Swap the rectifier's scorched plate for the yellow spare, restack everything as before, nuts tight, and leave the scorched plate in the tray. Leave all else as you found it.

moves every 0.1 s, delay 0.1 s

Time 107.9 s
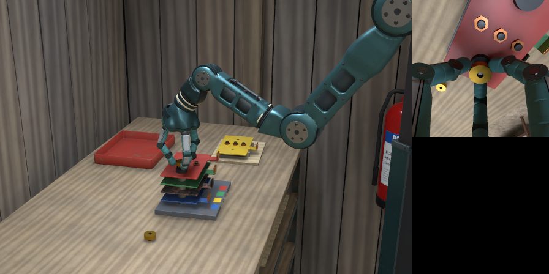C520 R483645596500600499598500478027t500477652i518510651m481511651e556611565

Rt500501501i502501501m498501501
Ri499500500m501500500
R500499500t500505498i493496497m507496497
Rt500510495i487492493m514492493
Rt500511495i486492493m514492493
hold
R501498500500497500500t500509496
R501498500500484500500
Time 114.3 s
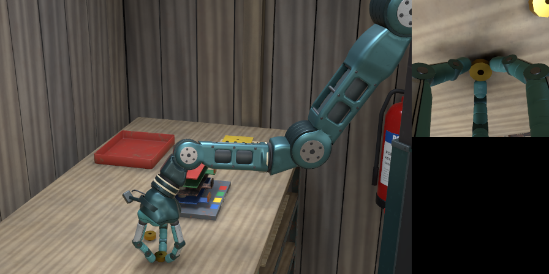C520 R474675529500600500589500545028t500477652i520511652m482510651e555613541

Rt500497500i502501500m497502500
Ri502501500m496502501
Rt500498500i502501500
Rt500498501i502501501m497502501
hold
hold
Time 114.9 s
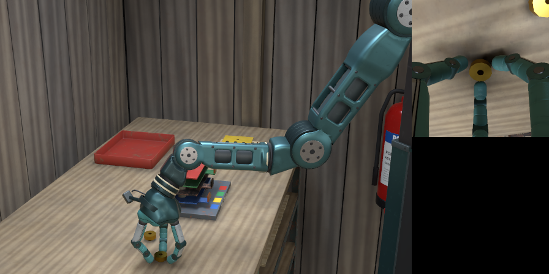C520 R474675529500600500589500545038t500472652i523513652m477513652e555613541

R500491500t500494500i506503500m494503500
R500480500t500489500i510506500m490506501
R500468500t500484500i514508500m486508501
R500461500t500483500i516509500m484509500
R500457500t500483500i516509500m484509500
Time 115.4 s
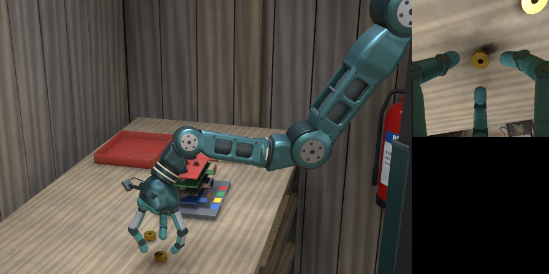C520 R474665529500600500589500545065t500458653i535520653m465520653e555613541

R500456501t500482500i517510500m484509500
R501456505500501499500t500482500i516509500m484509500
R502459509500502499500t500482500i516509500m484509500
R503465516500504500500t500483499i516509499m484509499
R504472522500505500500t500485500i516509499m484509499
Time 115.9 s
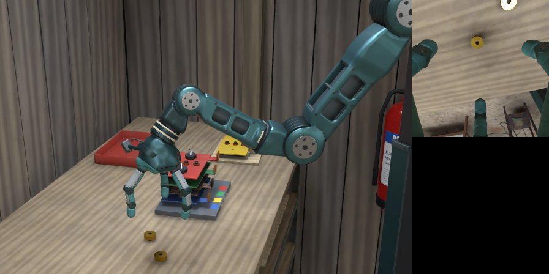C520 R474642532500600500590500543122t500430653i559534653m441534653e552611542

R506481527500506499500
R507488529500507499500t500492500
R507495531500508500500t500497500
R508499533500508500500
R508500533500508499500
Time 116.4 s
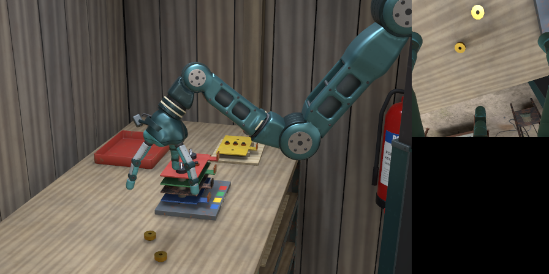C520 R478635547500600499595501531148t500415653i573542652m427542652e551610547

R507500533500508499500
R507500533501508500500
R508500532501508500500
R508500532500508500500
R508501532500507500500
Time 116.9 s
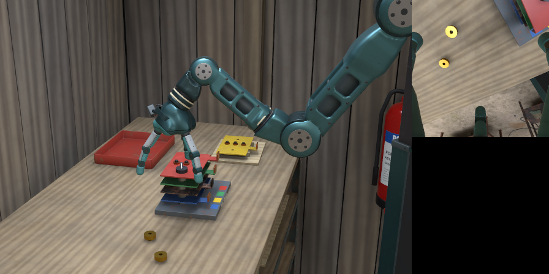C520 R482635564500600500599500517148t500416653i573542652m427542652e554612554

R507501532500507500500
R507500533501508500500
R507500533501508500500
R508500532500508500500
R508500532500508500500
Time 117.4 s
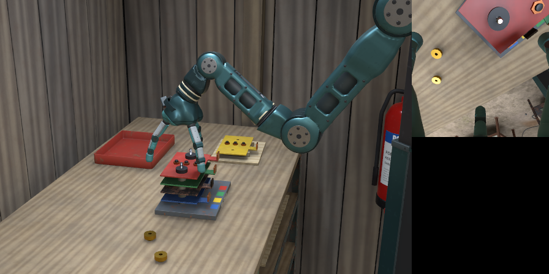C520 R486635582500600500600500503148t500416653i573542652m427542652e556612561

R507499533500508500500
R507500533501508500500
R507500532501508500500
R508500532500508500500
R508500532500507500500
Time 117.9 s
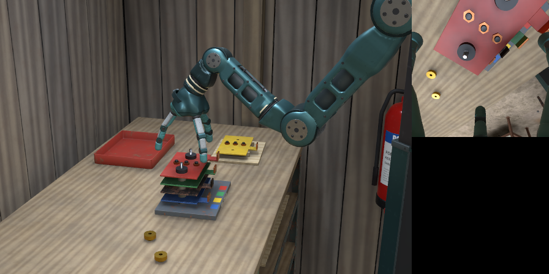C520 R490635599500600500599500488148t500416653i573542652m427542652e557611568

R507505530500507499500
R506510525501506500500
R503514516501504500500
R502516506
R500511501
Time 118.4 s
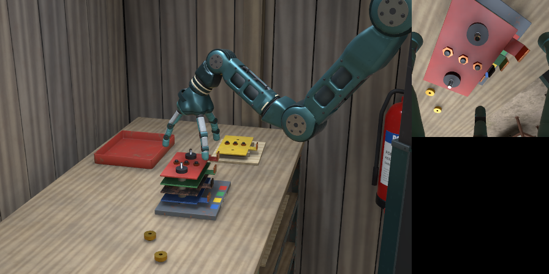C520 R493640611500600500598500478148t500416653i573542652m427542652e559610573

hold
hold
hold
R500507500
R500515499
R501521499
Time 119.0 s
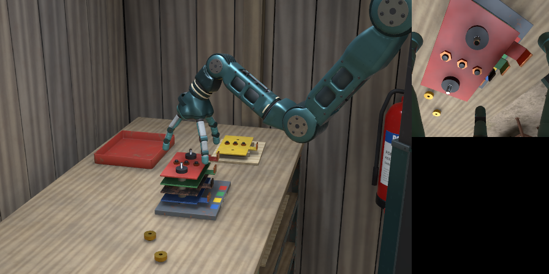C520 R493643612500600500598500478148t500416653i573542652m427542652e560610573

R501521499
R500517500
R500512500
R500507500
hold
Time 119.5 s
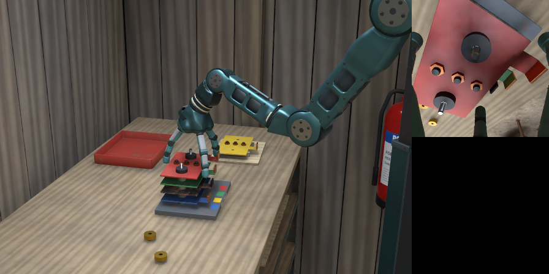C520 R493652611500600500598500478148t500416653i573542652m427542652e562612571

hold
Rt500503499i497498500m503498500
Rt500508499i492495500m508495500
Rt500512500i489494500m511494500
Rt500511500i490494500m510494500
Rt500497501i490494500m510494500
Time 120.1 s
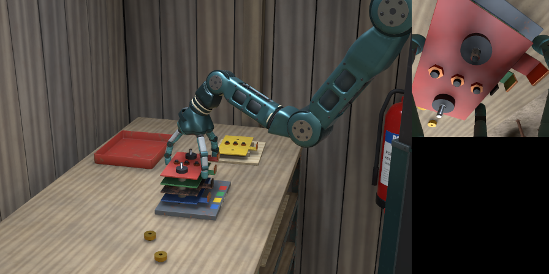C520 R493653611500600500598500478135t500422652i565538652m435537652e562612571

Rt500500502i497498501m502499501
Rt500505502i494496502m506497502
Rt500509502i494496502m506497502
Rt500511502i490494501m510494501
Rt500512502
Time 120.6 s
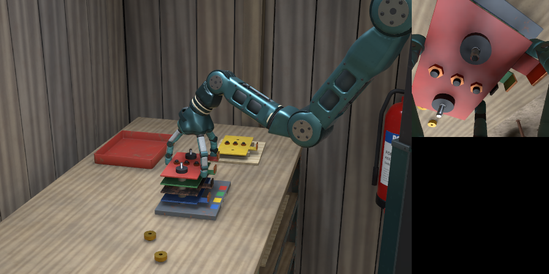C520 R493653611500600500598500478126t500421653i559534653m441534653e562612571

hold
Rm507496501
hold
R500498500
R500491500
R500482500
R500474500
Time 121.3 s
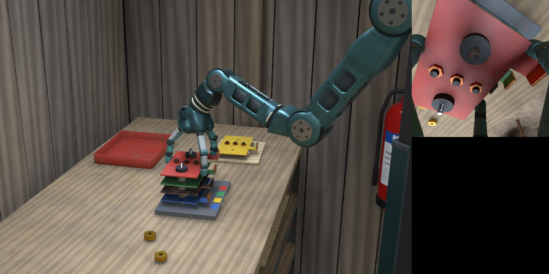C520 R493651611500600500598500478124t500421652i558533653m443533654e562612571

R500469499
R499468498
R498472495500499500500
R495482485500496500500
R491490474500493500500t500512502i493494501
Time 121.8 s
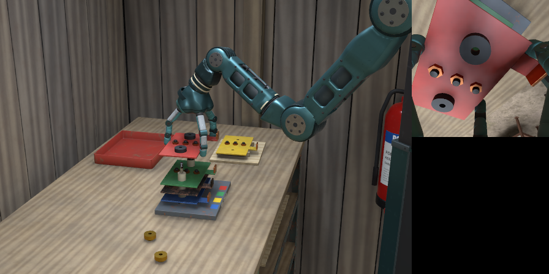C520 R492636610500600500598500479124t500421652i558533653m443533654e558609573

R488497461499490500500i493494501m506495500
R485498452499488500500i493494501m506495500
R484499448500487500500i493494501m506495500
R484499447500487500500i493494500m506495500
R484500447499487500500i493494500m505495500
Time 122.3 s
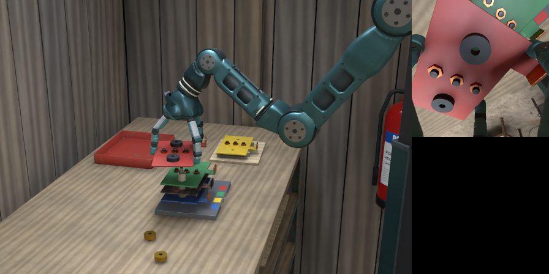C520 R485635587501600501600499499124t500421652i558533653m443533653e555610565

R483499447499487501500i493494501m505495501
R483499448499486501500i493494501m505495501
R484501449499487500500i494494501m505495501
R485509452499488500500i493493501m506495501
R487518459500490501500i493493501m506495501
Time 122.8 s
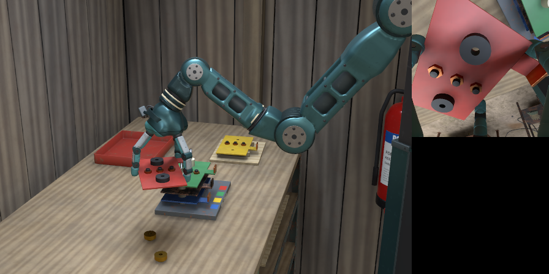C520 R477635562501600500598499521124t500421652i558533653m443533653e551609554

R491527471500492501500i494493501m505495500
R495532482499495500500i494493501m505495500
R497535491i494493501m505495500
R499537496499499501500i494493501m505495501
R500538499i494493501m505495501
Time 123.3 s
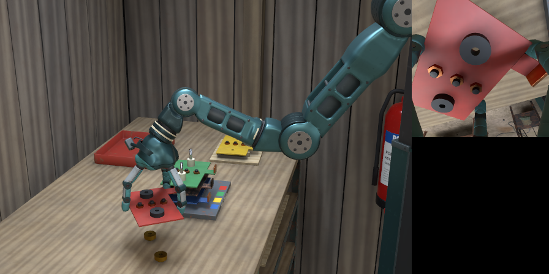C520 R472652548501600500594499533124t500421652i558533653m443533653e551611548

R501537500500500501500i494493501m505495501
R500529501i494493501m505495501
R501521500i494493501m505495500
R500510500i494493501m505495500
Ri494493501m505495500
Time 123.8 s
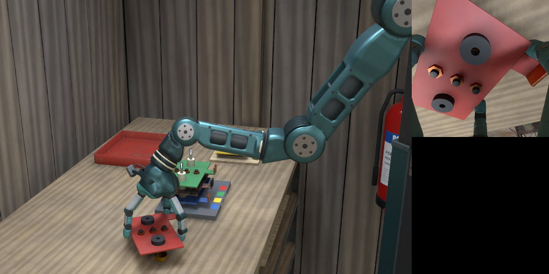C520 R472668548501600500594500533124t500421652i558533653m443533653e554613548

Ri494493501m505495501
Ri494493501m504495501
Ri494493501m504495501
Ri494493501m505495501
Ri494493501m505495500
R500498500i494492501m504495500
Ri494492501m504495500
Ri494492501m504495501
Ri494492501m504495501
Ri494492501m504495501
R500503501i494492501m504495500
R500510501i495492501m504495500
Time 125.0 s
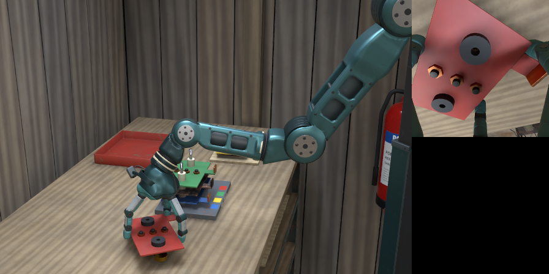C520 R472668548500600500594500533124t500421652i558533653m443533653e554613548

R501514500i495492501m504495500
R501513500i495492501m504495501
R501510500t500506501i497496500m502497500
Rt500499500i499500500m500500501
R500500500i501500500m499500500
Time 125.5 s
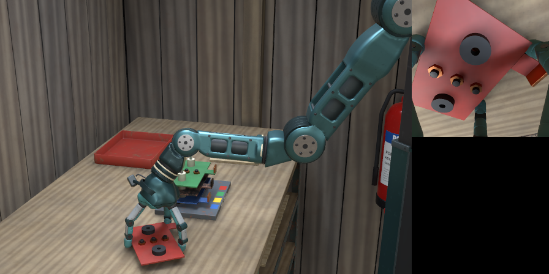C520 R472674548500600500594500533125t500421652i558533653m443533653e555613548

Rt500499500i502501500m498501500
Rt500499500i502501500m498501500
Rt500498500i503502500m497502500
Rt500495500i510506500m490506500
Ri513507500m487508500
Rt500499501m489506499
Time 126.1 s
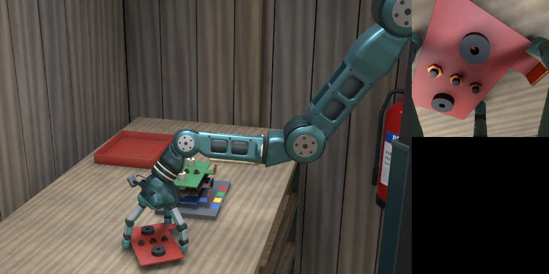C520 R472674548500600500594500533141t500415651i566538653m435538653e554613548

hold
Rt500502501
hold
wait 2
R500491500
R500480500
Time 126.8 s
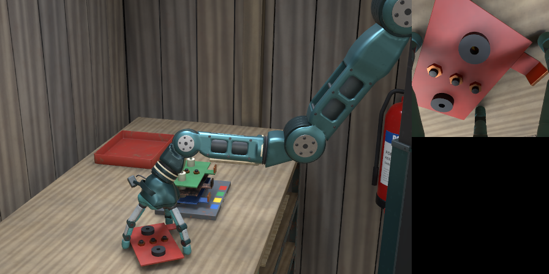C520 R472674548500600500594500533148t500415652i573542653m427542652e555613548

R500468500
R500461500
R500457500
R500456501
R501457504
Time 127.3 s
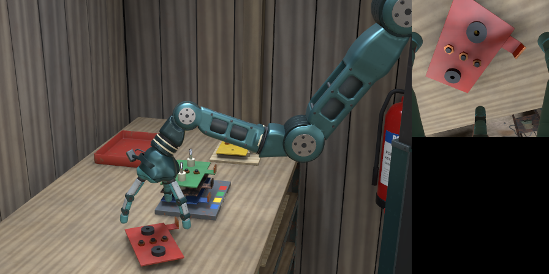C520 R472655548499600500594501533148t500415652i573542653m427542652e554612548

R503459509500502499500
R506462518500505499500
R510469529500508500500
R513480541500512500500
R516491549500514499500
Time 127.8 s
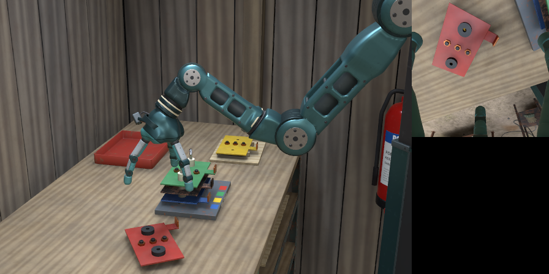C520 R475636557499600500597501525148t500415652i573542653m427542652e550610552

R517497552500514499500
R517499552500514500500
R517501552501515500500
R518501552501515499500
R517500551500514499500
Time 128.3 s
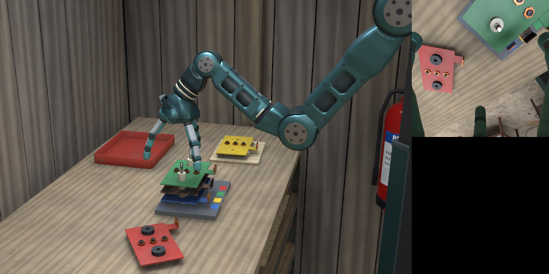C520 R484635585500600500600500498148t500415652i573542653m427542652e554611562

R516500548500513500500
R513505539501511500500
R510510529501508500500
R505514516501505500500
R502516506
